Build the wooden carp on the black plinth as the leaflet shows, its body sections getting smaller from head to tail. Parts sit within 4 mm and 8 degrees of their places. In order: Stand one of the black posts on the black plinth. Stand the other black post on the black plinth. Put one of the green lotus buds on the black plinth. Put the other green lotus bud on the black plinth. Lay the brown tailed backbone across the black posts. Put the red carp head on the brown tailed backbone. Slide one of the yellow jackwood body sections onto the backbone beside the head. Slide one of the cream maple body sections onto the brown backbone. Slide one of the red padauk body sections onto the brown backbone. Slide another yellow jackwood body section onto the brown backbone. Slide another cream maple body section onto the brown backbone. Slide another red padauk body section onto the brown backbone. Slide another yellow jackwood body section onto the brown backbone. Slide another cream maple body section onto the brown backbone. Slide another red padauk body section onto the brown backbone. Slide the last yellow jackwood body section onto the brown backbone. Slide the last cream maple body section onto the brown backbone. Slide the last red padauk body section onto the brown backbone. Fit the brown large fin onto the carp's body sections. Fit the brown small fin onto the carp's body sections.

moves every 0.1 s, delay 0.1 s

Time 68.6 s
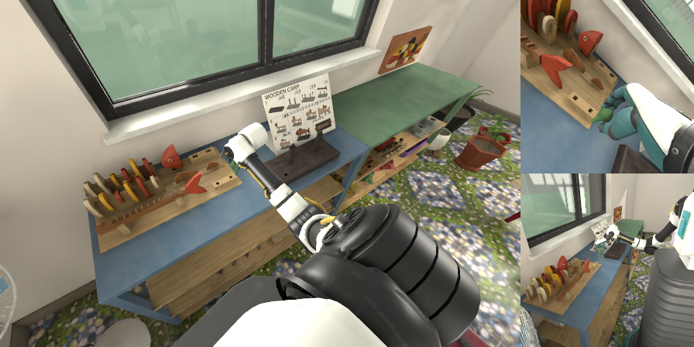C549 R474650393500600500432500573021t515529624i524565625m506564625r490540561l480538555e532622311 E457549

hold
hold
R501499499
hold
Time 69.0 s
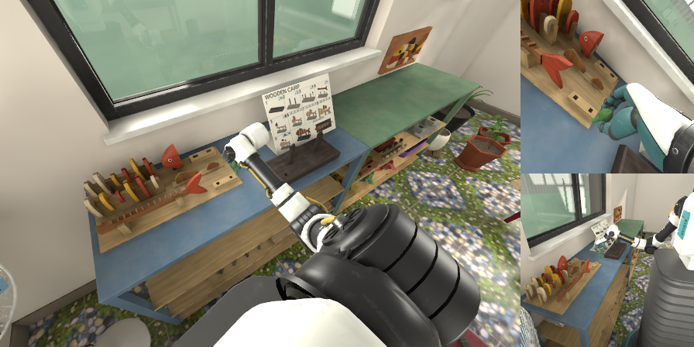C549 R474650393500600500432500573021t515529624i524565625m506564625r490540561l480538555e533622311 E457549

B498495495
B494487487
B490478478
B486472472
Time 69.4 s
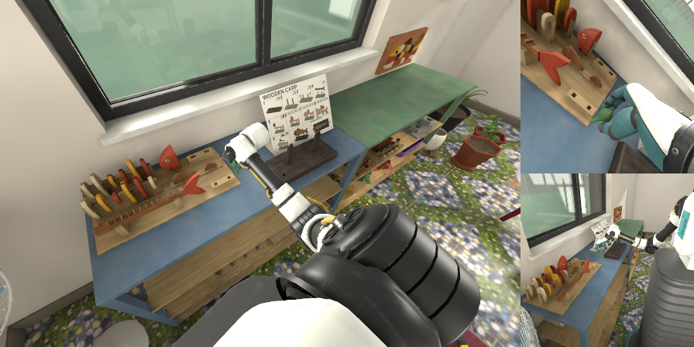C549 R475650394500600500432500573021t515529624i524565625m506564625r490540561l480538555e535622312 E457549

B484468467
B484467466
B485468467
B487473473
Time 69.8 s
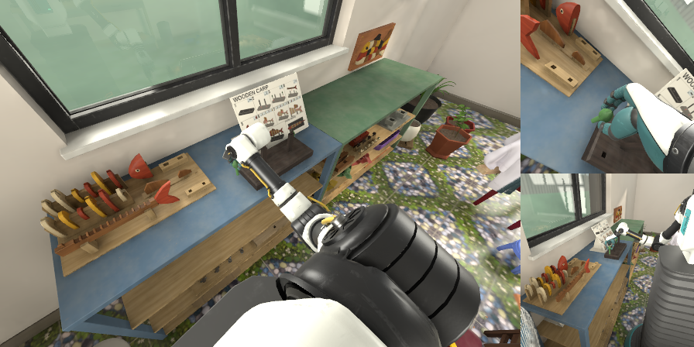C549 R475650393500600500432500573021t515529624i524565625m506564625r490540561l480538555e533622311 E457549

B490480480
B495490489
hold
hold
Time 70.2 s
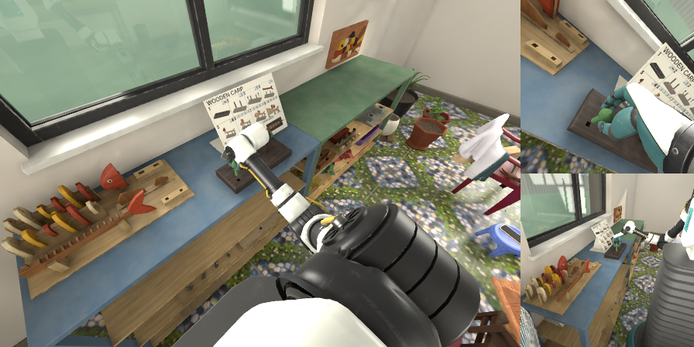C549 R473650393499600500432499573021t515529624i524565625m506564625r490540561l480538555e531622310 E457549

R497499500
hold
hold
hold
